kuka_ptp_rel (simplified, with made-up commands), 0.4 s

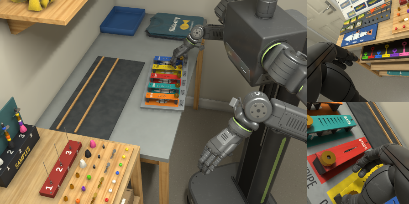R joints -51 12 47 121 63 -56 -37, 186 -445 905, -1 0 -100, 100 -1 -1, 38, tips 13 14 105, 20 65 105, 5 65 105, -8 34 55, -18 33 49. L joints 116 104 -101 136 -109 77 -137, 379 390 1194, 0 0 -100, -99 -17 0, 81, tips 13 10 103, 18 -89 104, 3 -90 105, -11 -90 102, -24 -88 86. Torso joints 861. Base. Camera 698 927 1963, -19 -72 -67, -96 27 -2

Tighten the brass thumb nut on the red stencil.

R: PTP_REL {A1 -0.55, A2 10.03, A3 -2.70, A4 -5.24, A5 13.73, A6 -7.48, A7 -22.51}
R: GRIP(38.5)
R: SET_little({little_x -0.4, little_y -1.0, little_z 0.8})
